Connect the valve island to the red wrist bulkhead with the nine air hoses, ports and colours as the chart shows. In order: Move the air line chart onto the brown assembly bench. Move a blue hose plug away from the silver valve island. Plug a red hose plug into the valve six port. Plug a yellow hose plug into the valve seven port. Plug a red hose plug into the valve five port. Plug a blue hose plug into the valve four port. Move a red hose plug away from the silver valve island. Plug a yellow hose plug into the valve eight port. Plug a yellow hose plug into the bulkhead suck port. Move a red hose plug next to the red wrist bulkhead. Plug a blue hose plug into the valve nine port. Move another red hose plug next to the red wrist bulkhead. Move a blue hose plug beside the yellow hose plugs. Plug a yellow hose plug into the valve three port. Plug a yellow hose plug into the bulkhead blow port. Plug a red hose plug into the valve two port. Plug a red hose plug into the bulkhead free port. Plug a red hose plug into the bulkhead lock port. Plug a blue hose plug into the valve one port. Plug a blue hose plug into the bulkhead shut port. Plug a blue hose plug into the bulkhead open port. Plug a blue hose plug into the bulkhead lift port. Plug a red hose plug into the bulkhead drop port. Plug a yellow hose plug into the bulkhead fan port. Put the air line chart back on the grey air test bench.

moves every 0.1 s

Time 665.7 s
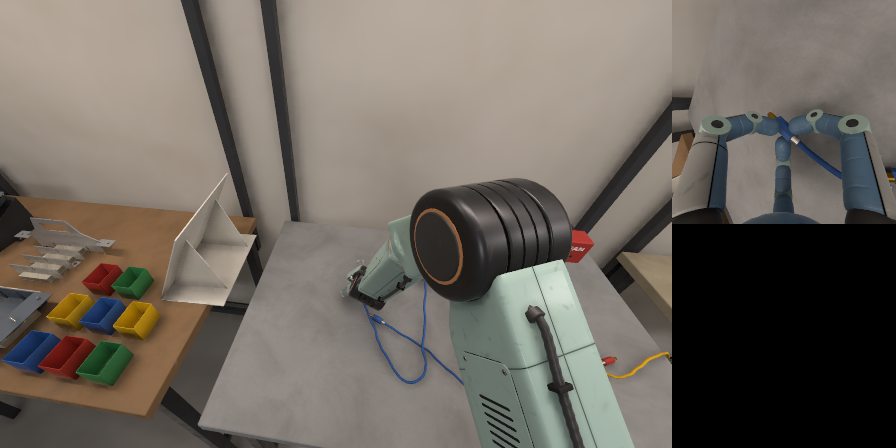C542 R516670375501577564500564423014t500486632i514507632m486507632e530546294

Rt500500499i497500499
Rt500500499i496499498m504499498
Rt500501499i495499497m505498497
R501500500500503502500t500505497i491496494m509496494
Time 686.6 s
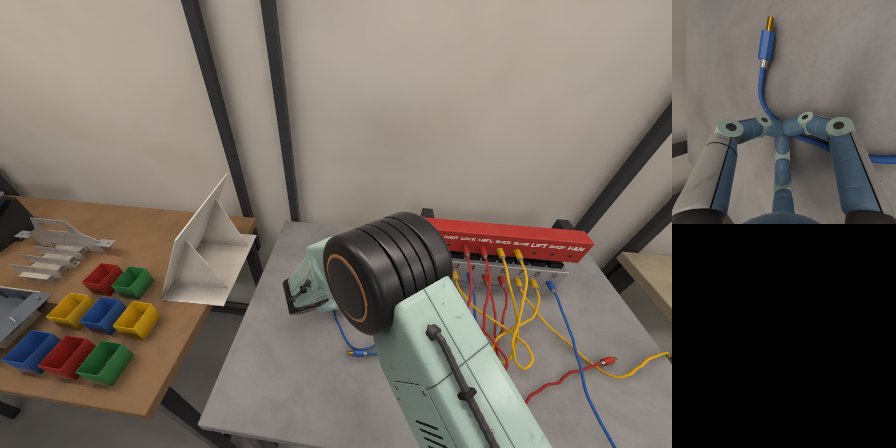C542 R499676370531578554460563433000t500495635i507502634m493502635e509557294

hold
Ri484493487
Rt500506492i490497490m510496490
Rt500493498i502504496m498503496
Rt500484499i510508498m489508498
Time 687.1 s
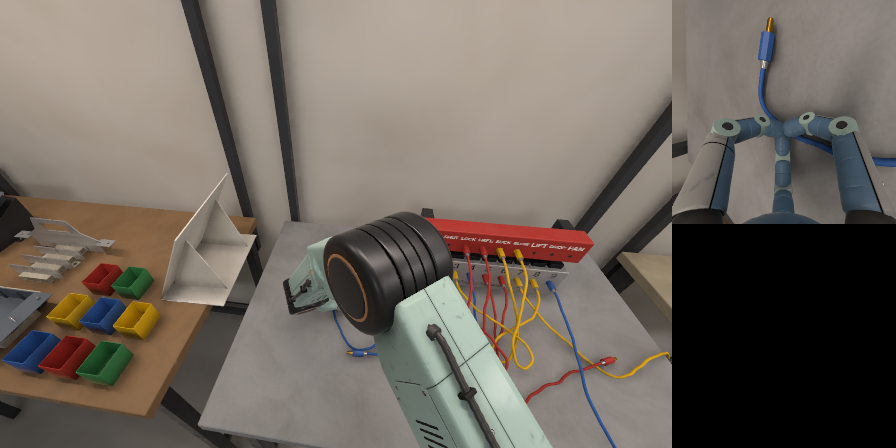C542 R499676370531578554460563433002t500492633i508503632m492503632e509557294

Rt500484501i512509500m488509500
Rt500490500i513509502m489507501
Ri510507502m492506501
Ri508507502
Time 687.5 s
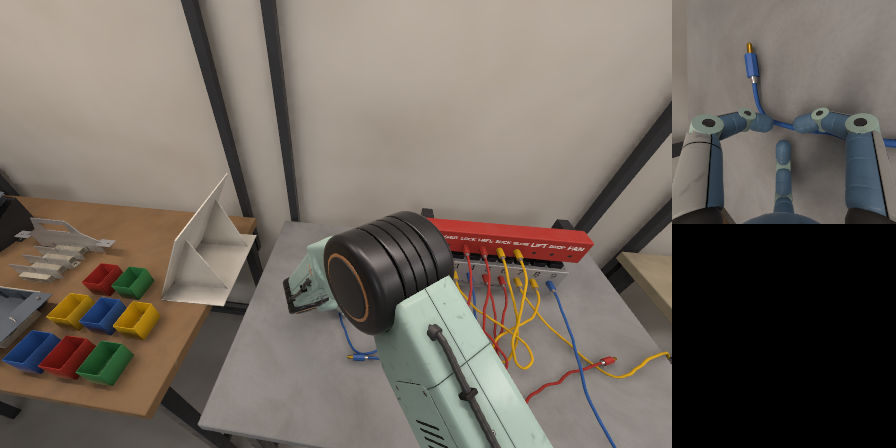C542 R499676370531578554460563433027t500478633i519510631m481510632e509557294

Rm496504501
R500503500
Ri503505502
Rm499503501
R500502500i502505503
R500500500i501505503m500502501
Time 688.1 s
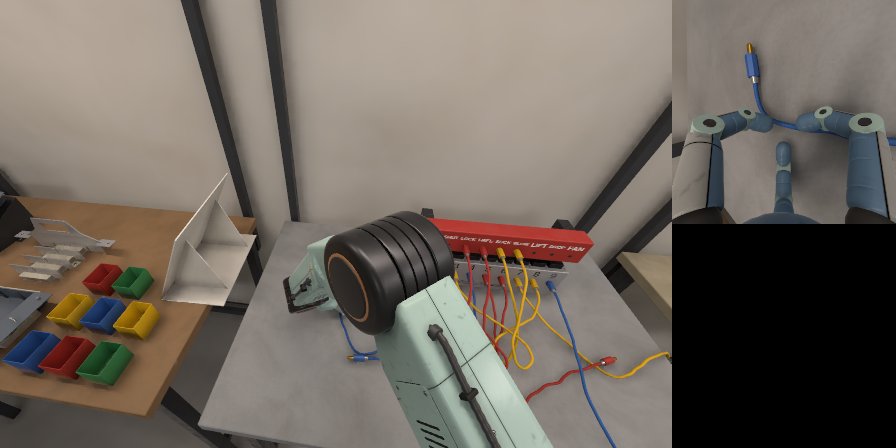C542 R499676370531578554460563433030t500478633i521511631m479511632e509557294

R500496500i501505503
R500487500i500504502m501501501
R501478501500501499500i499502501m502499500
R504476504502509497500i498497499m502498499
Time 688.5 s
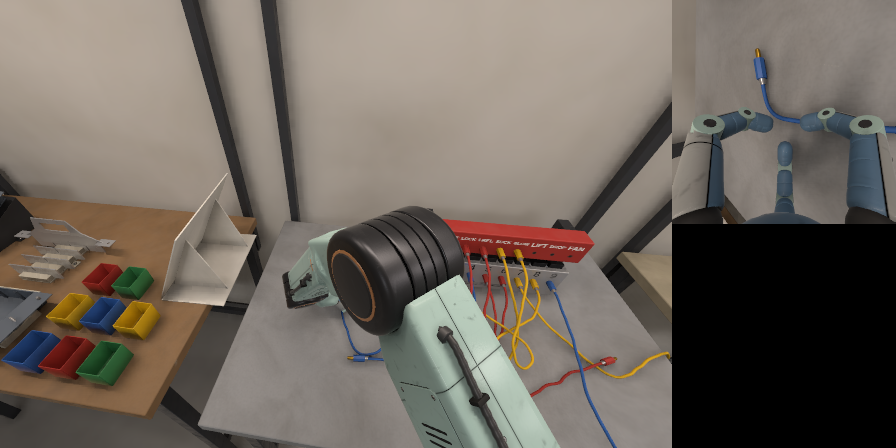C542 R499670370532578554460563433033t500478633i522516634m480513633e510553292

R506480508504518495500i498496498m501498499
R507488509504523493500
R507494509503525493500i499498499
R507498509503526495500i499499500
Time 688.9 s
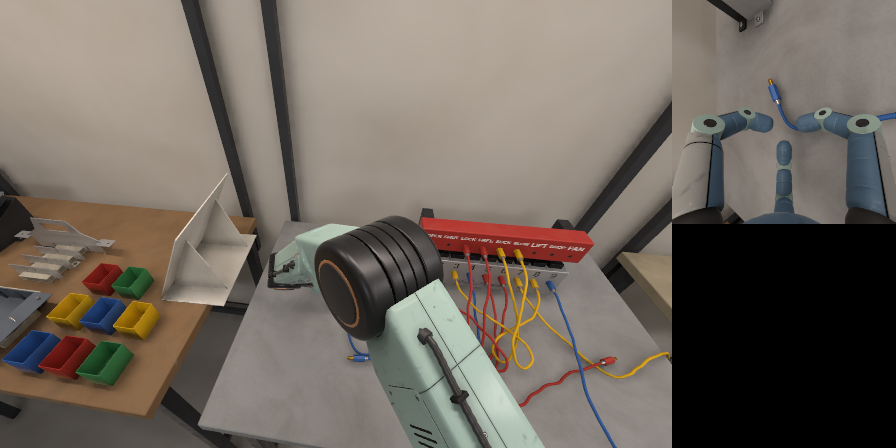C542 R502664373552572546449569449029t500478633i520512633m480511632e506560294

R508499509502526497500
R508500509501526499500
R508500509501526500500
R509500509501526502500
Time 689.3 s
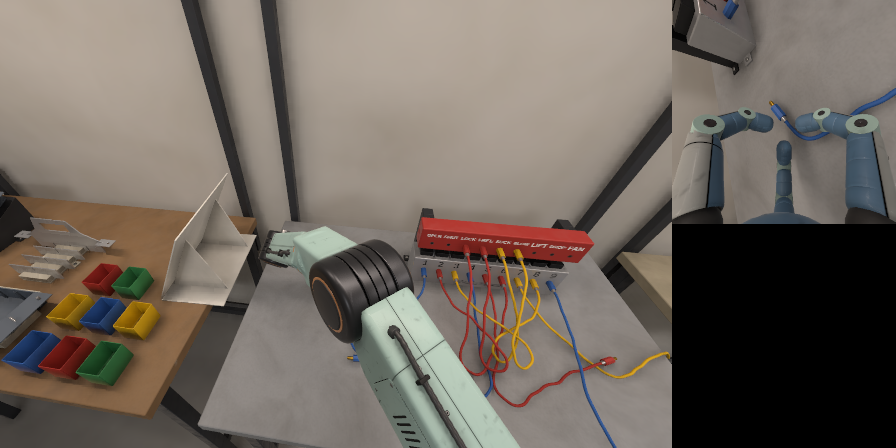C542 R506663376568570523435572474028t500478633i519511633m480511632e503576301

R510500510501526504500
R509500509501523505500
R509500509501520506500
R509499508501515505500
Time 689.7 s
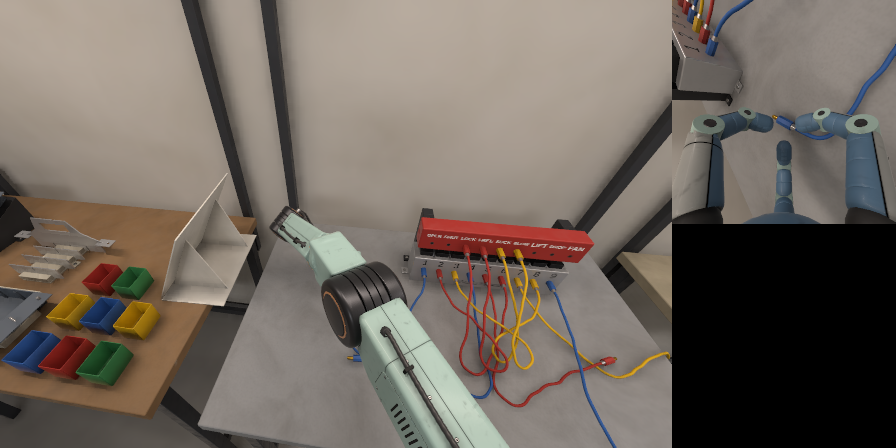C542 R510663379567574498426567501028t500478633i519511633m480511632e507594307

R507500505501510504500
R504500503
hold
R500500500500500500500
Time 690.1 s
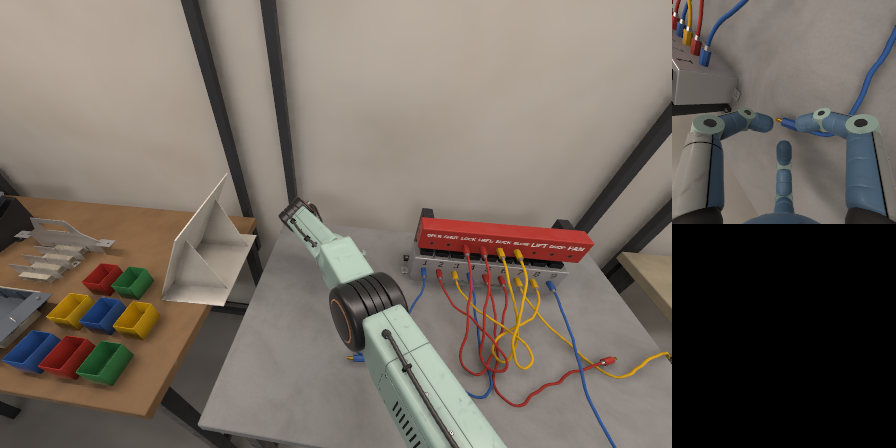C542 R512663381562578490423563511028t500478633i519511633m480511632e509600309

hold
hold
R503505504500493499500
R506511507500485498500
R507513507500479499500
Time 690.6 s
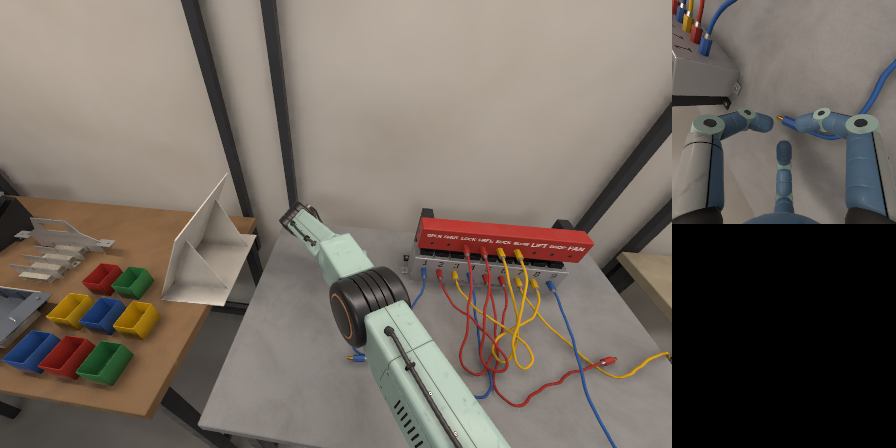C542 R514666382564577497424564503028t500478633i519511633m480511632e509595308

R506515506500476500500
R506518504500479501500
R505521503500484502500
R503518502500492502500
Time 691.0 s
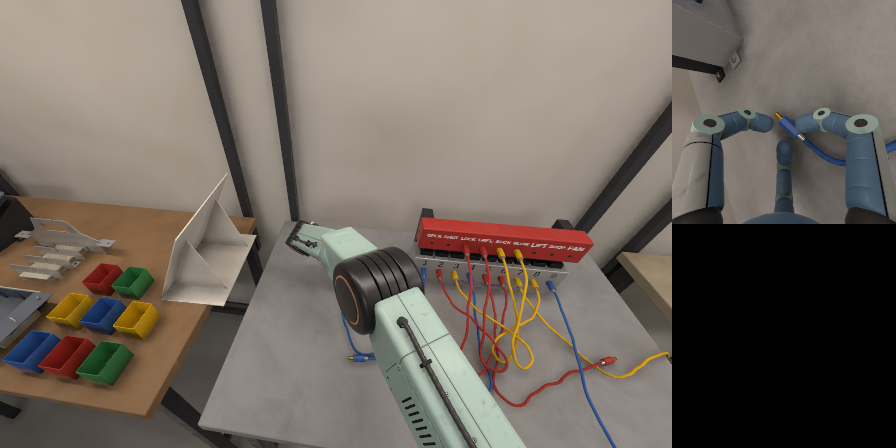C542 R516674385562577516426564479028t500478633i519511633m480511632e511583307

R501512500
R501505500
R501504500500500500500m500501501
Rm501502501
hold
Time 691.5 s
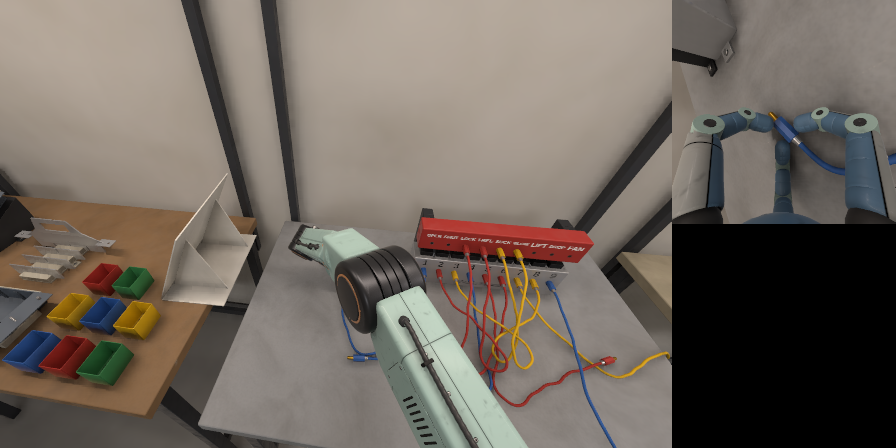C542 R516676385560578518425563478027t500478633i519509632m480509632e511583307

Ri500503501
Rm501503501
R502504500t500505500i496500501m505500501
R502506500i496499501
R502507500t500505499i496499500m505499500
Rt500500499i499501499m502501499
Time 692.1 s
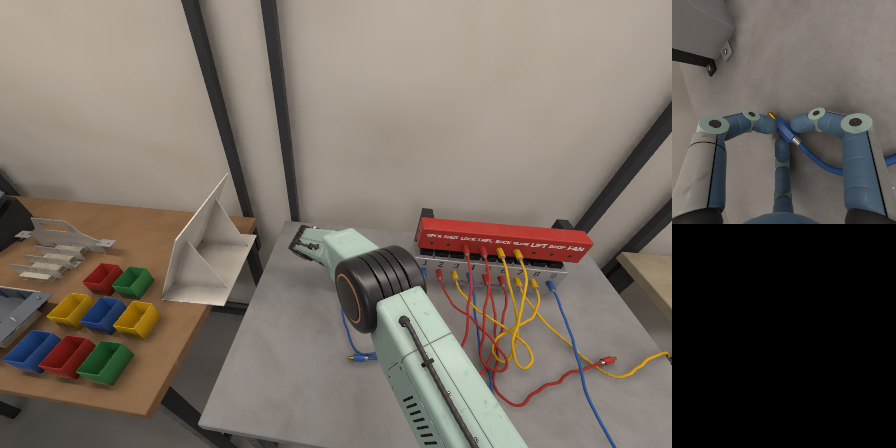C542 R516676385560578518425562478019t500483633i517507632m484507632e511583307

Rt500503497i495500497m505499497
Rt500503498
hold
R501502500i497501500
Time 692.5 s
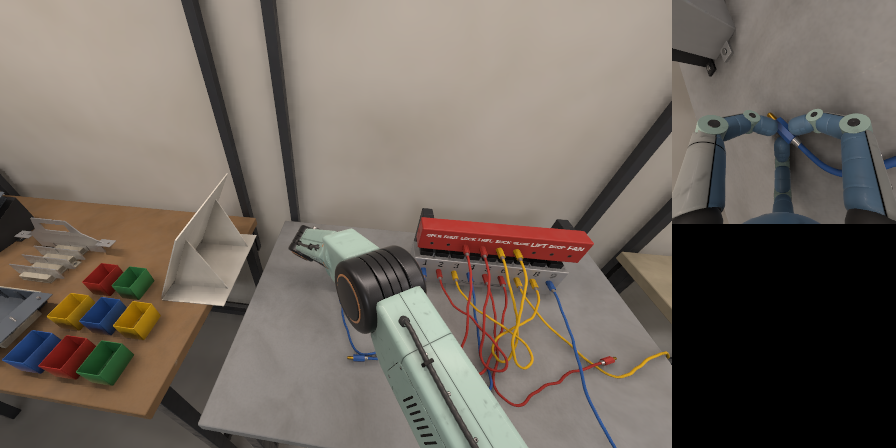C542 R516676385560578518425563478016t500484631i515506630m486506631e511583307

R501499500
R501495501m504500499
R501490501t500502499i495499498m505499498
R500486500t500503499i494498497m506498497
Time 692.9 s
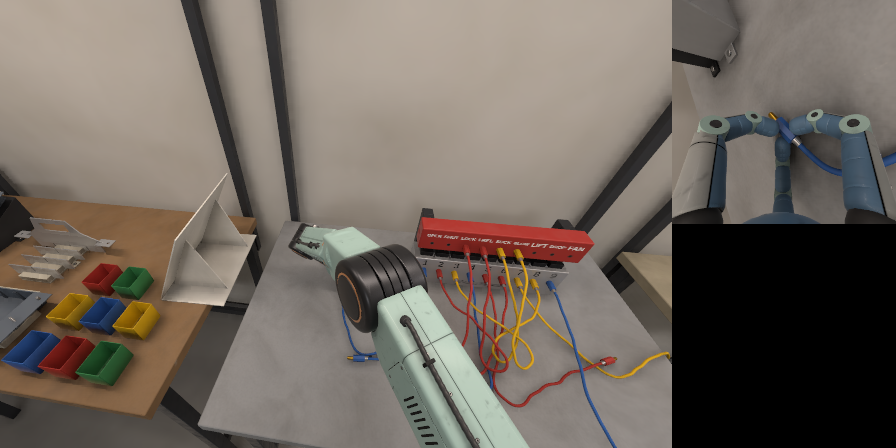C542 R517674385560578518426563478015t500486630i514507631m486506631e511581307

R500485500t500503499i493498497m507498497
R500491500t500503499i493497496m508498496
Ri492497495m509497495
R500500500t500502499i491497494
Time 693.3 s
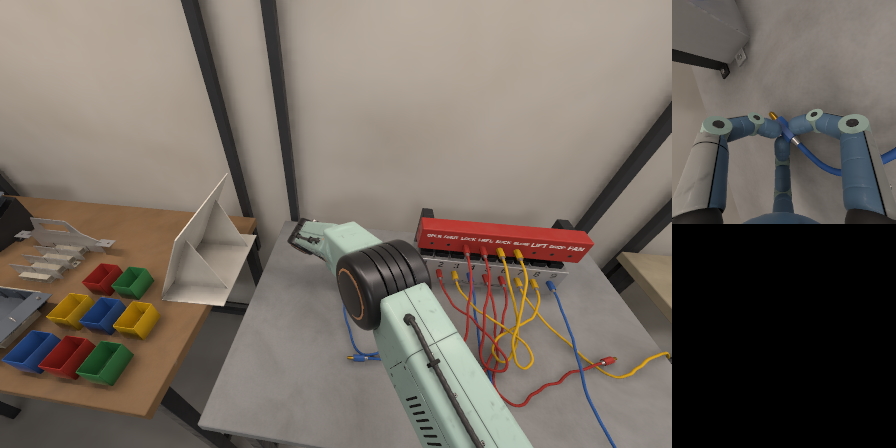C542 R517670385561578518426563478012t500488630i515506632m486506632e512579306

hold
Rt500501500i492498495m508498495
Rt500499501i493499496m507499496
Ri494500497m506500497 B500499500
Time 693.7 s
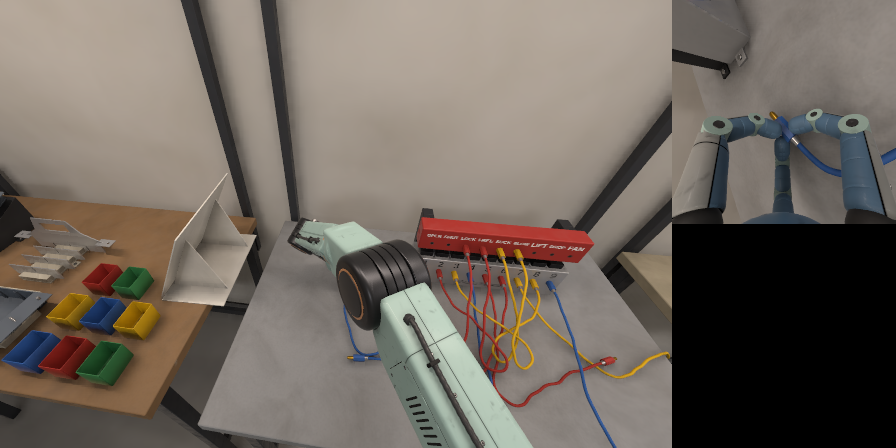C542 R517670385561578518426563478012t500489629i515506632m486506632e512579306

Rt500498501m505500497 B499494500
B499487500
Rt500499501i495500497 B499480500
Ri495499497 B498477500
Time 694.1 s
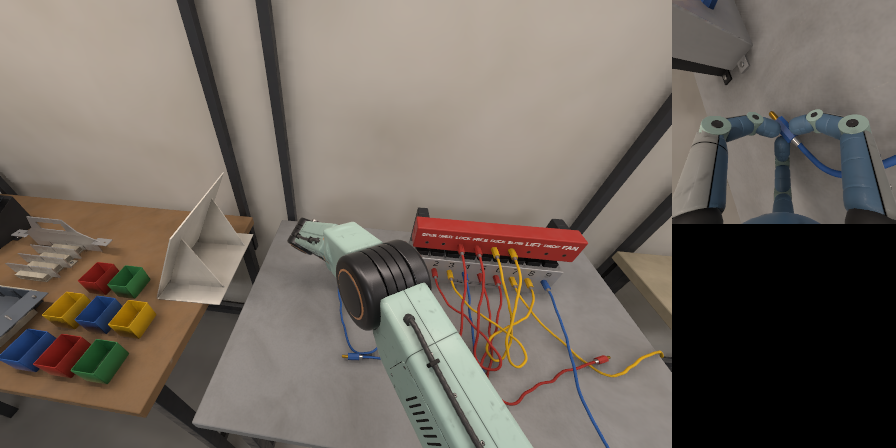C542 R517670385561577518426563478013t500487630i514507632m486506632e513579306

Rt500501500m506499497 B498478500
B499485500
hold
Ri495498497
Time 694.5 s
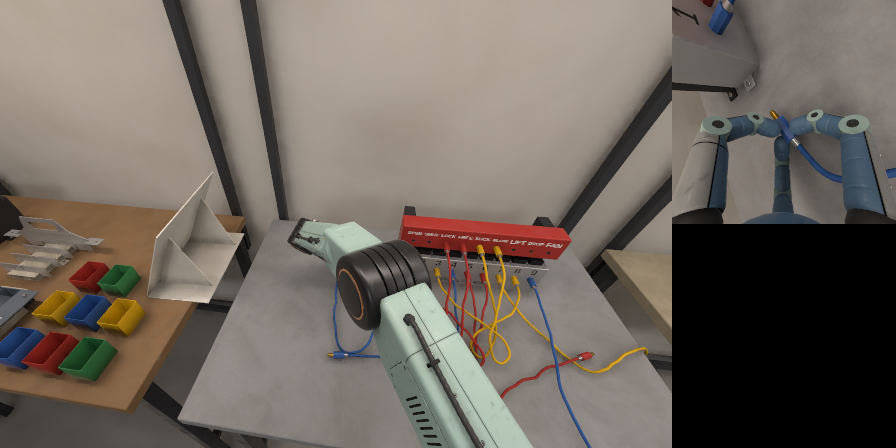C542 R516670385560578518425563478013t500487630i514507632m486505632e511579306

hold
hold
Rm505500498
hold
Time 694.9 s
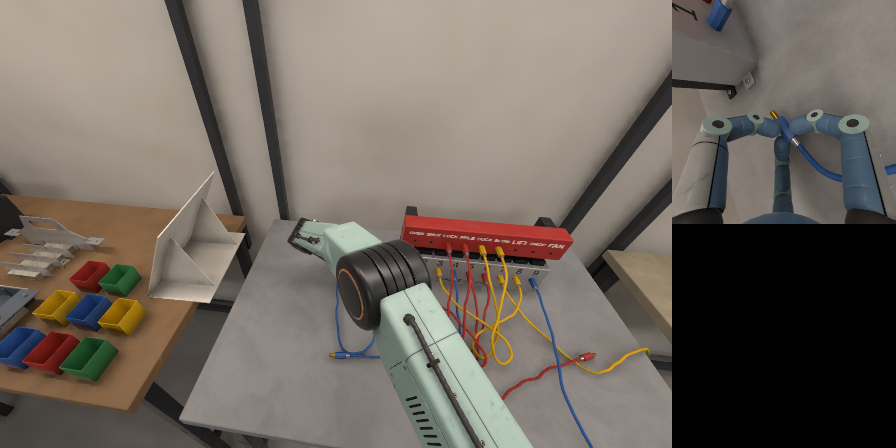C542 R517670385561578518426563478013t500487630i514507632m486505631e512579306

Rt500499500i495499498
hold
Ri496499498
Rm504500498
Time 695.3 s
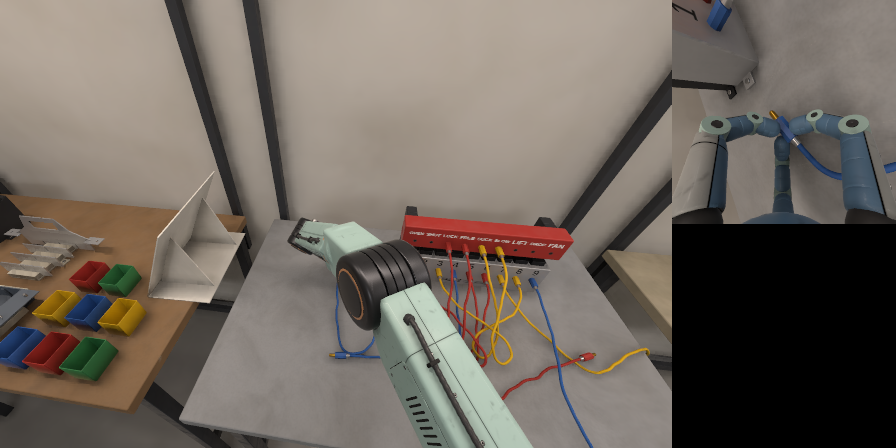C542 R517670385561578518426563478013t500487630i514507632m486505632e512579306

Rt500501500
Ri495498497m505500497
hold
hold
